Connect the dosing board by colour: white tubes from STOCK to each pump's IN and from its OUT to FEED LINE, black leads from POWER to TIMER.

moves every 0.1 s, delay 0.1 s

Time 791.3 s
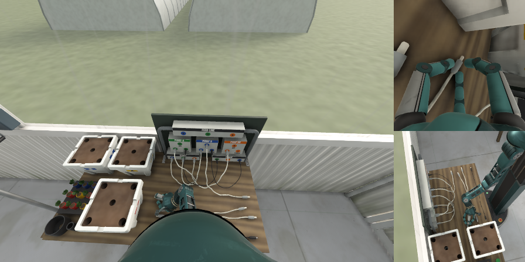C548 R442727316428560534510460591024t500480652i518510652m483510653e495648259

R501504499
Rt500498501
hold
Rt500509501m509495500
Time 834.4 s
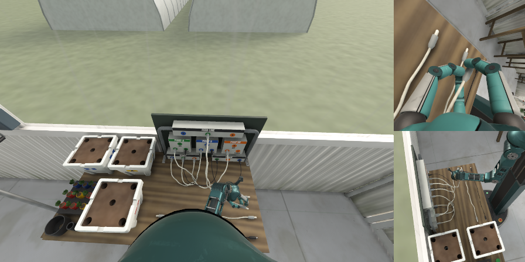C548 R564714306563571468493465407006t500503640i517510653m491505651e501649249

hold
Rt500499503
Rt500493508
hold
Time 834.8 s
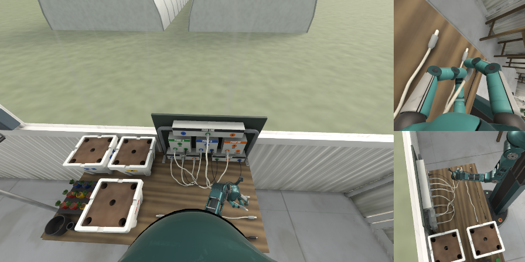C548 R564714306563571468493465407008t500508638i517510653m492505651e501649249

Rt500496504
Rt500498501
hold
hold
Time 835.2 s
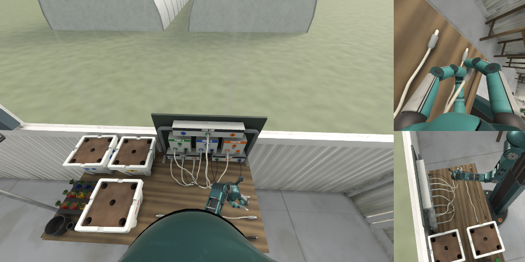C548 R564714306563571468493465407009t500507640i517510653m491505652e501649249

R500502500500501501500
R501511500501502502500t500497503
R501520501502504504500
R501523501503505505500t500497504
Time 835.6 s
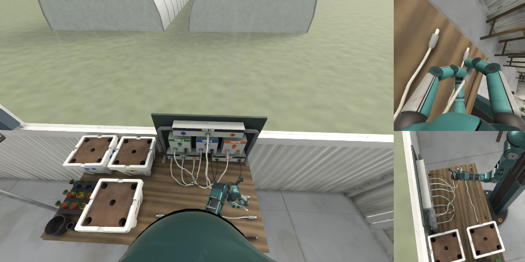C548 R564716306562572468492465407008t500507640i517510653m491505651e502649250

R501523500503504505500
R500518500t500498501
R499511500t500499500
R499505500
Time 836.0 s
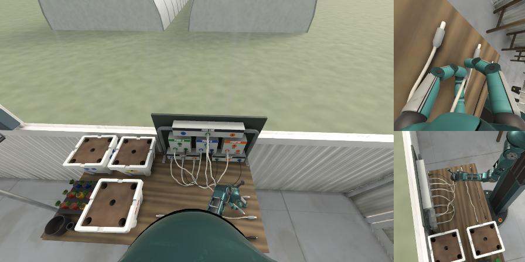C548 R564726306555577467489468406008t500507640i517510653m491505652e504649254

hold
hold
hold
Rt500486511i493496500m498501501
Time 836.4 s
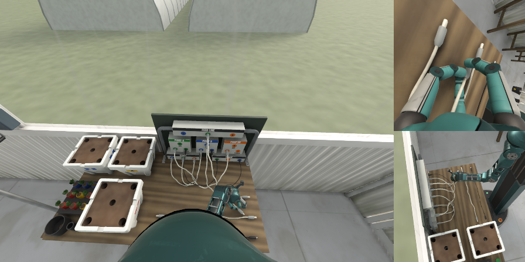C548 R564727306555577467489468406008t500507639i517510653m491505651e504648255

Rt500475513i498499500m493504501
Rt500469514i504502500m489507501
Rt500478507
Rt500491501
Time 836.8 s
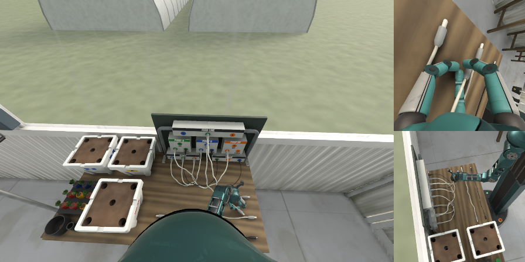C548 R564727306555577467489468406015t500486651i515509653m486508652e504648254

hold
Rt500499499
hold
hold
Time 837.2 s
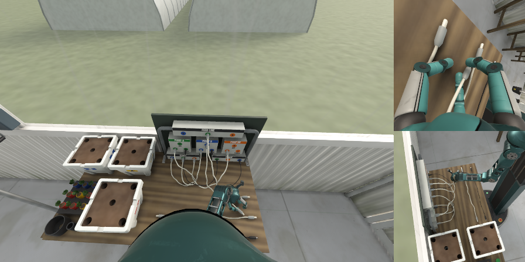C548 R564727306555577467489468406030t500477652i520512653m480512653e504648254

hold
hold
hold
hold
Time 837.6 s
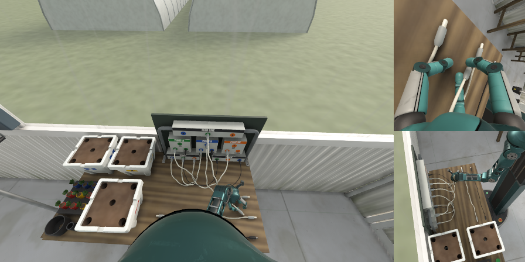C548 R564727306555577467489468406030t500476652i520512653m480512653e504648254

hold
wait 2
R499497500500501500500
R497489503
R493485506501501501500
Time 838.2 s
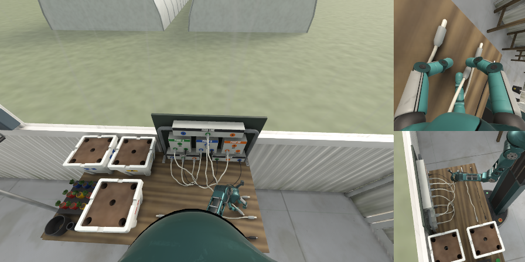C548 R564726306555577467488468406030t500476652i520512653m480512653e504649254

R489489508503505504500
R487494509504509506500
R488495510505510507500
R490496509504509506500
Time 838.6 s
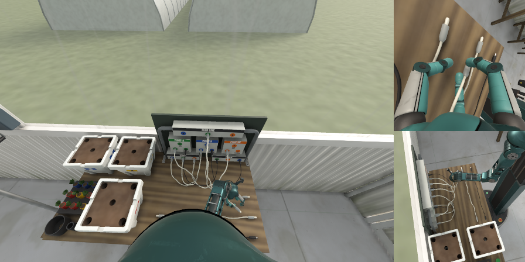C548 R559721309547582466482471406031t500476652i520512653m480512653e504649255

R494498505502506504500
R497500502
hold
Rm500500499
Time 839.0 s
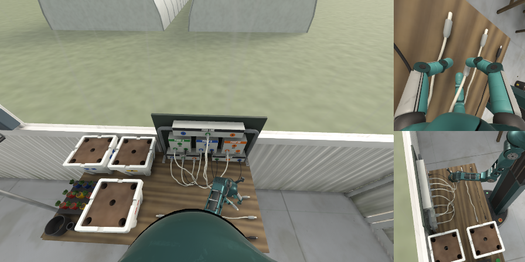C548 R556721311540585465476473407031t500476652i520512653m480512653e504648256

hold
hold
hold
R499506499501499500500
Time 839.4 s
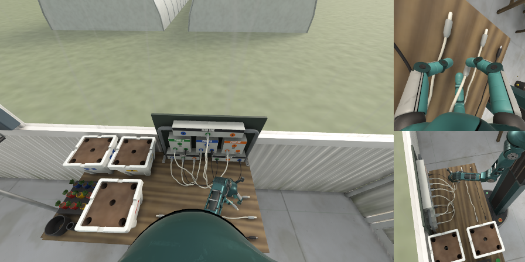C548 R556721311540585465476473407030t500476652i520512653m480512652e504648257

R498512499501498500500
R498515498500497500500m500500501
R497513499500497500500
R494508496
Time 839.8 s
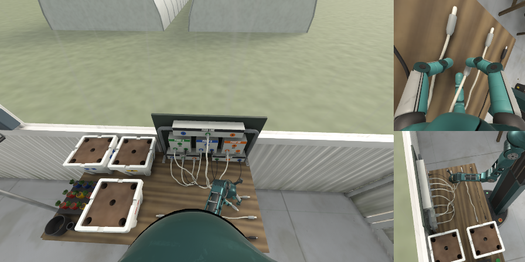C548 R556726311542585467480474406031t500476652i520512653m479512652e504648257

R490503492
R489500490
R490500490
R493500494
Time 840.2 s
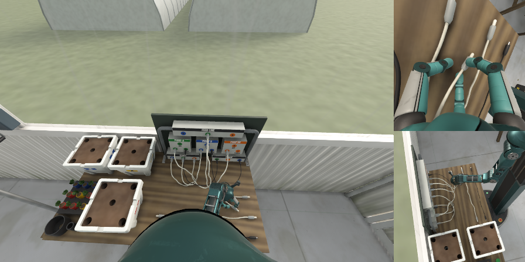C548 R552727308542585468480474406030t500477652i520512653m480512653e502649253

hold
hold
hold
R500500500
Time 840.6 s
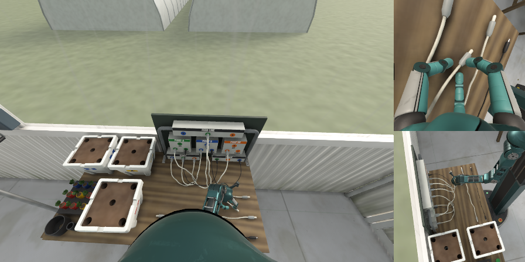C548 R550727307542585468480474406030t500477652i520512653m480512653e502649251

hold
hold
R504498498497500498500i498499499m501499499
R508496496494500496500t500511496i485491493m515492493
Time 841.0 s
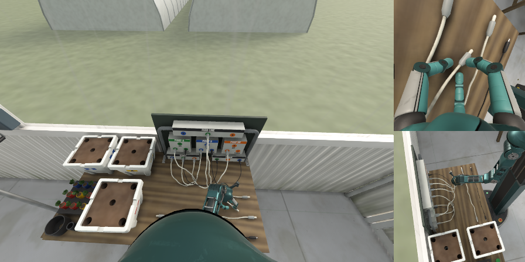C548 R551727307542585467480473406030t500477652i520512653m480512653e502649251

R510497496t500502500i498499500m502499500
R509500496t500508497i489494495m511494495
R506501497t500520490i477487484m524486484
Rt500498502i504502502m496502502
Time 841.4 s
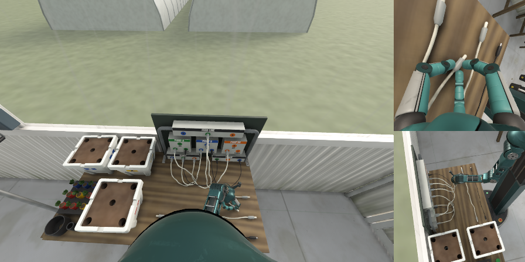C548 R555726304545582463479470407012t500483650i511507649m488507649e502649252

Rt500493504m490506505
R500500500t500488506
Rt500494502m494503502
Rt500499500
